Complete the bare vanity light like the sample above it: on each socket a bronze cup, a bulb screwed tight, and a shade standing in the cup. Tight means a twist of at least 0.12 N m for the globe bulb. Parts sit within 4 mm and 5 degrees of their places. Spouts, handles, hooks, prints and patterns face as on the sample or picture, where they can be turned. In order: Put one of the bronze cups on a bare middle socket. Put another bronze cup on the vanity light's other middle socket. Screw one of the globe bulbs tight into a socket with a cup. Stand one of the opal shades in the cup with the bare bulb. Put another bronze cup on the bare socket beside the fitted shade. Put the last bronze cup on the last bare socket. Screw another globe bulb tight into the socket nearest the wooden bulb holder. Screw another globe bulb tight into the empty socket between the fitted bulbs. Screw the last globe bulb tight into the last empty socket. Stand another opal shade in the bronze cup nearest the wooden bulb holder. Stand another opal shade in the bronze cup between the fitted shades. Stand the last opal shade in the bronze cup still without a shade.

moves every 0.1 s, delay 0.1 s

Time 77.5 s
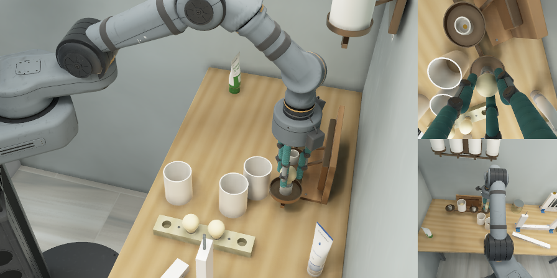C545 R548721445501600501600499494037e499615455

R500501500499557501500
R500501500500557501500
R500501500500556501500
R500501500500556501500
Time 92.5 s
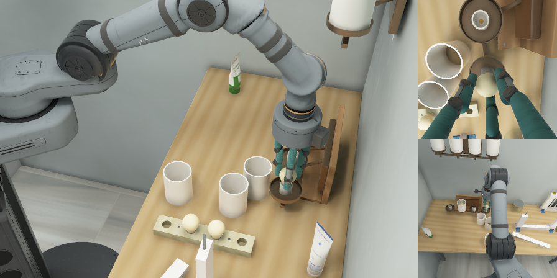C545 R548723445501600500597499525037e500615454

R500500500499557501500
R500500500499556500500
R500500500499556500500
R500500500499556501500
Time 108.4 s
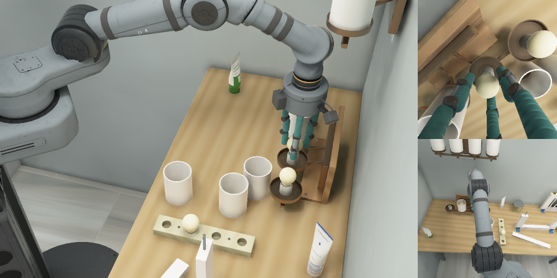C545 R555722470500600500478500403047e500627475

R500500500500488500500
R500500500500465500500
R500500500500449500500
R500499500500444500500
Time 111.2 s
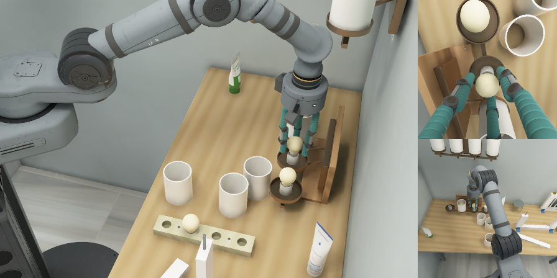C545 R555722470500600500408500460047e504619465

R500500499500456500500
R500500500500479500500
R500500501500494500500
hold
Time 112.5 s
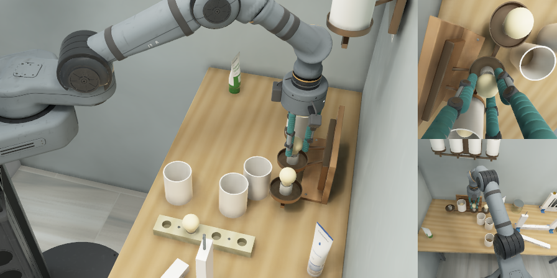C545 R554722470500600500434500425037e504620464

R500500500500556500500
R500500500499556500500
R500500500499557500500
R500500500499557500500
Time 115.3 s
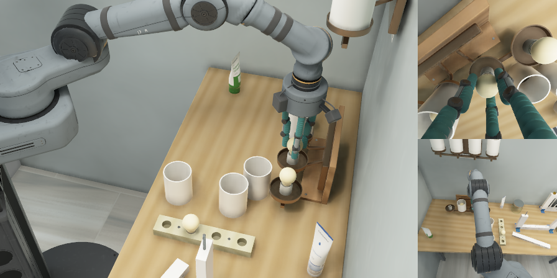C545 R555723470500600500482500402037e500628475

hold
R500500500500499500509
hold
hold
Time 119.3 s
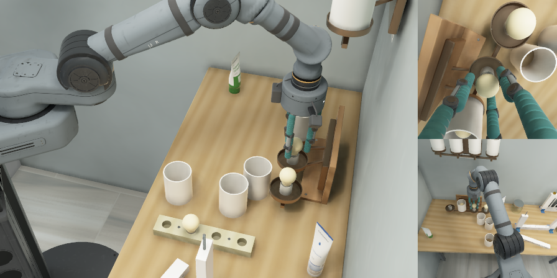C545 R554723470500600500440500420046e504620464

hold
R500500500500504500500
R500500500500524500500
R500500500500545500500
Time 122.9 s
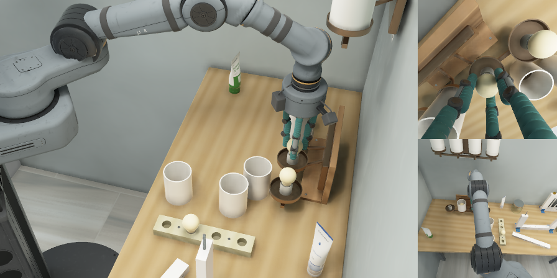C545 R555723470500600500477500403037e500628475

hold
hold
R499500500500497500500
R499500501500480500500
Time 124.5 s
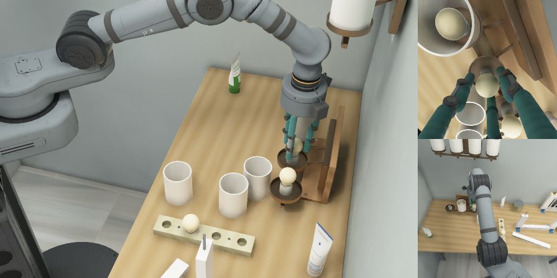C545 R554723470500600500600500508046e502623472

R500500500500490500500
hold
R500500500500500500487
hold
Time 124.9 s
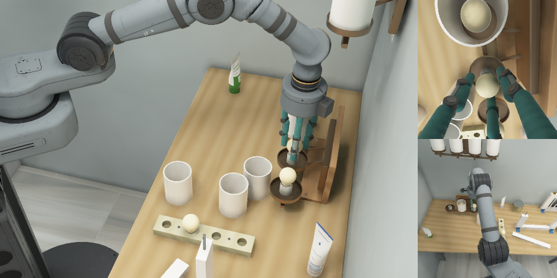C545 R555723470500600500595500532046e502622472

hold
hold
hold
hold
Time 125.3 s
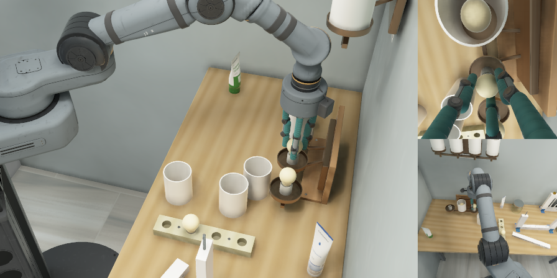C545 R554723470500600500595500532037e502622471

R500500500500503500495
R500500500500520500500
R500500500500538500500
R500500500500546500500
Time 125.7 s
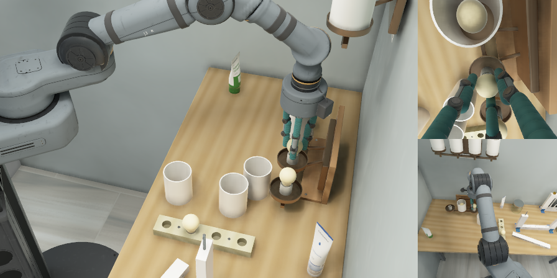C545 R554724470500600500598500520037e502622472

R500500500499547500500
R500500500499548500500
R500500500500549500500
R500500501500550500500
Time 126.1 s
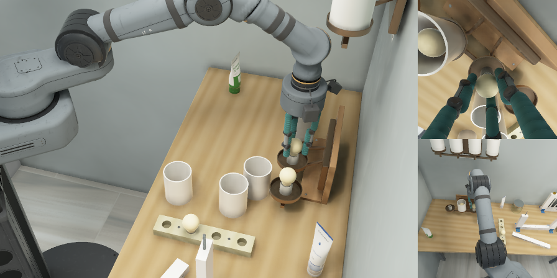C545 R555724470500600499589499455038e502624473

R500500500500551500500
R500500501500552500500
R500500500500552500500
R500500500499552500500
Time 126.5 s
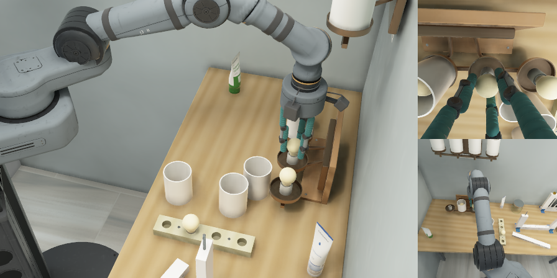C545 R555723470500600500540500408038e501626474

R500500500499549500500
R500500500500532500500
R500500501501514500504
hold
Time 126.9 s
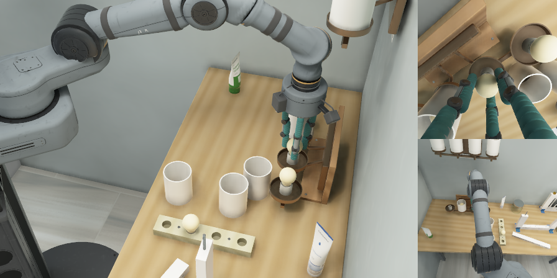C545 R555723470500600500483500401038e500628475

R500500500500504500500
hold
hold
R500500500500503500513
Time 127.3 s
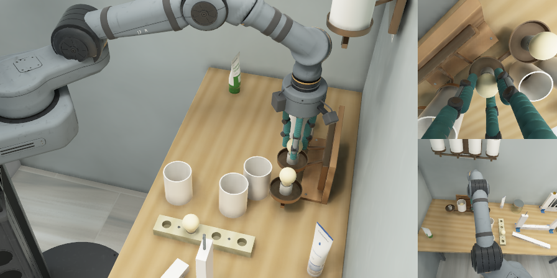C545 R555723470500600500480500402037e500628475

hold
hold
hold
R500499500
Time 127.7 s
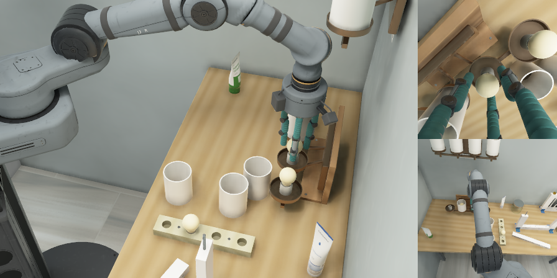C545 R554723470500600500478500402050e500628475

R500490500
R499479500500499499500
R496466497500492499500
R490460493500483500500
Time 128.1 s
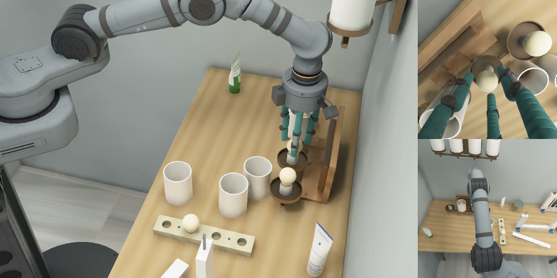C545 R554717470501600500480500402050e499625475

R476474482501471502500
R462494472502461504500
R456507467503455504500
R456512467503451503500
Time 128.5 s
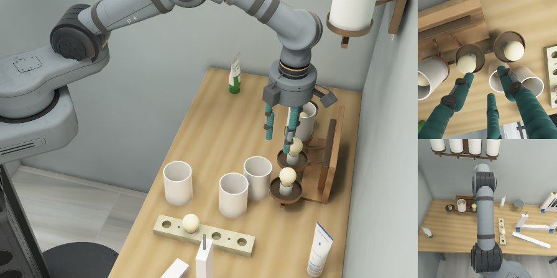C545 R543709461499600501526502403050e492613471

R456515468504449503500
R456516469504448503500e489493479
R456516468505447502503e489494477
R456516469506447501500e490497475
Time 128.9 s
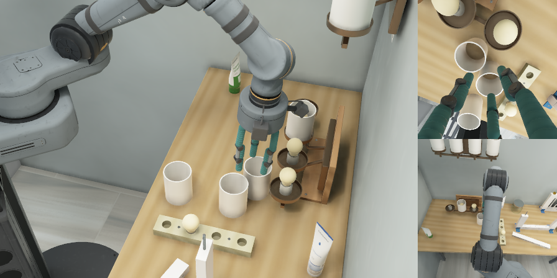C545 R524716447493600504585507448050e486607462

R457515469506449501500
R457515469506451501500
R458514469506454501500
R460512470506459500500
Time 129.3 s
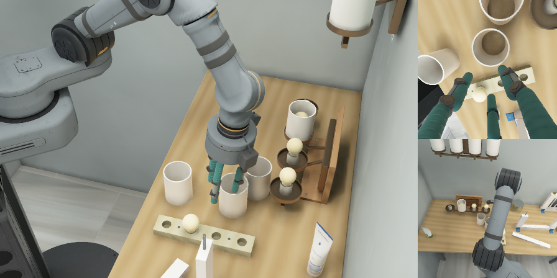C545 R506722433489599506598510520053e481605451

R467507476505470500500
R477503483503480500500
R489501492501490501500
R496500498500497501500
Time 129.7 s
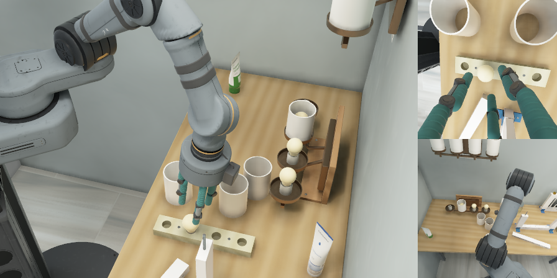C545 R493725423487599507582507557053e477604441

R500500500
hold
R500502500
R499509500
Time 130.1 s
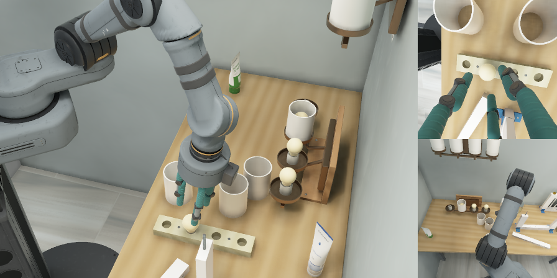C545 R493725423486599507582507557053e477604440

R498517499
R497526500
R496529501
R497525502
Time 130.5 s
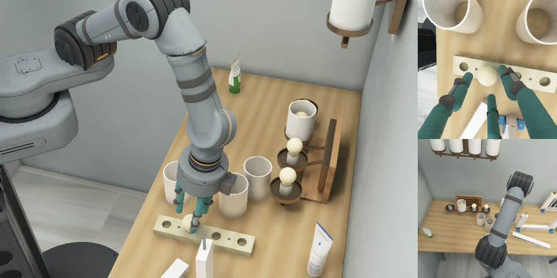C545 R492734423486599507582508557053e479609438

R498517502499500499481
R499509501
hold
hold
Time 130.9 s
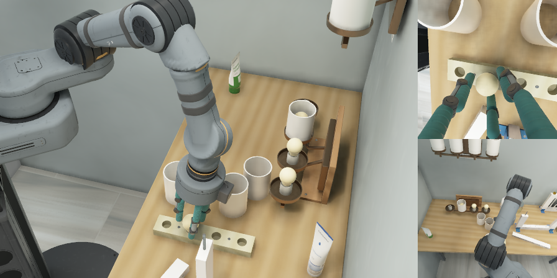C545 R491740424487599506582507557043e481614436

hold
hold
R500498500
R500490500
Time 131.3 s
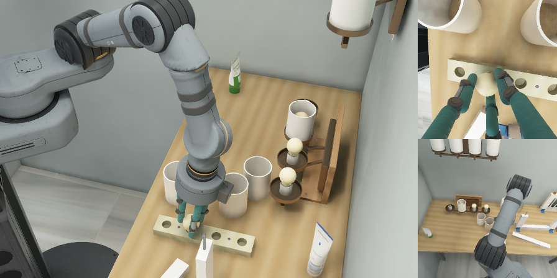C545 R491740424487599506582507557037e481614436

R500480501500498500500
R503467504501491499500
R506459511503482498500
R513461523504473497500
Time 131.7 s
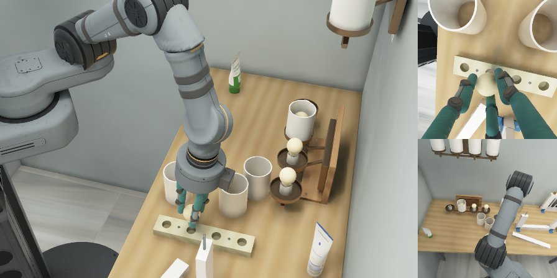C545 R492730425488599505576506564037e479608439

R519469535504467496500
R523476542504464495500
R525480544504461495500
R525483543503459495500
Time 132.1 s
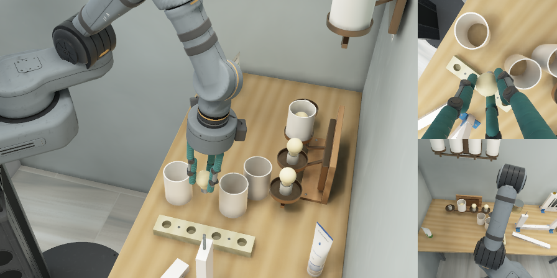C545 R500717440491600505536498593037e475597453

R526485544503458495500
R527487545503457494500
R528488545502456494500
R529489544502455494500
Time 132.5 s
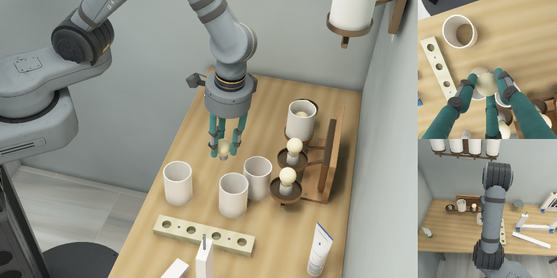C545 R511710459496600504474495596037e475594466

R529491544501454494500
R529493544501453495500
R530493544500453495500
R531494543499454494500
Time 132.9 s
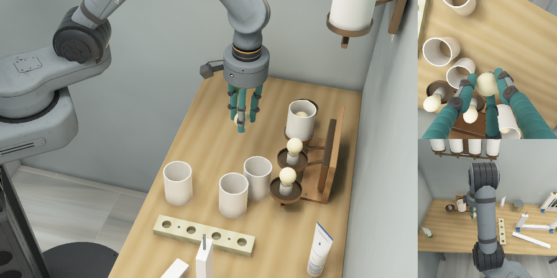C545 R523706479501600503418498557037e477594477

R532495543499454494500
R533497543498455494500
R533499542497456495500
R535500541497457495500
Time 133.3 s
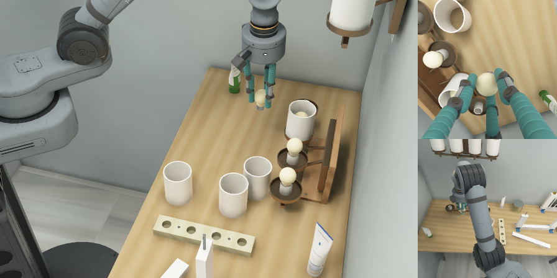C545 R537704498506600502400506493037e482598486

R537502539497458495500
R539505537497459495500
R540509533496462495500
R541515525496466496500
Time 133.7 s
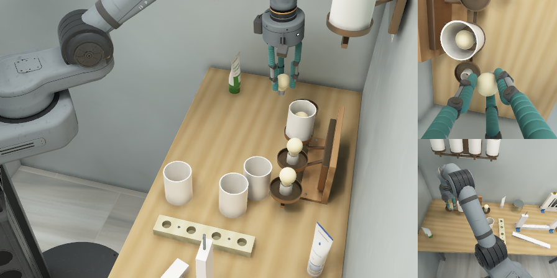C545 R552706515511599502424509436037e491609495

R540519516497470496500
R533519504498477497500
R524516496498484497500
R513510495499491498500
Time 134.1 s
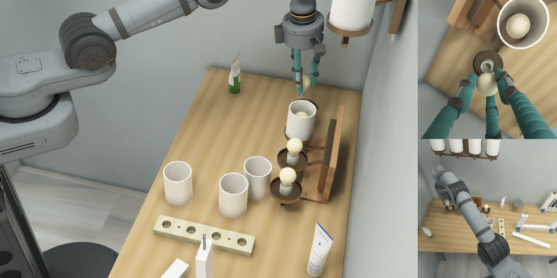C545 R566713520514599501455507411037e501629498

R505504497
hold
hold
hold
R500505500
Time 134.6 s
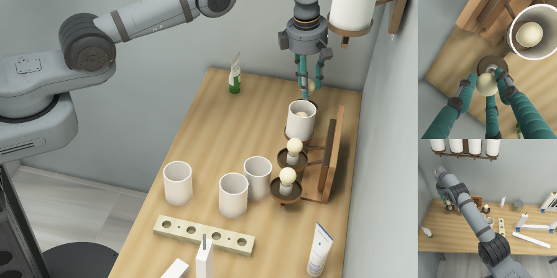C545 R568715519515599502460508409037e503634497

R500509500
R500510500
R500509500
R500509500
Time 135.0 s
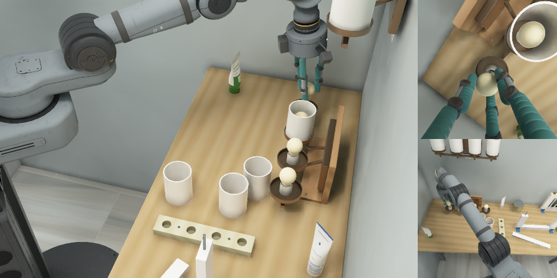C545 R568718519515599501460507409037e503635498

R501508500
R501505500
hold
hold
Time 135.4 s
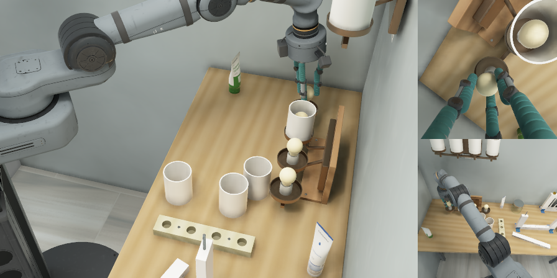C545 R568720519515599502460508409037e503637498

R500503500503523501500
R500503500507546501500
R501503500509555501500
R501503500510556501500
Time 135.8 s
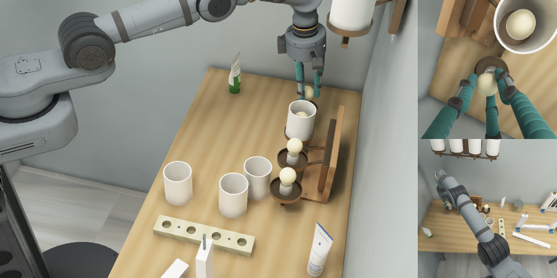C545 R568720519515599500433511426038e503637499

R501503500510557501500e499508504
R501503500510557501500
R501503500510557501500
R501503500510556501500
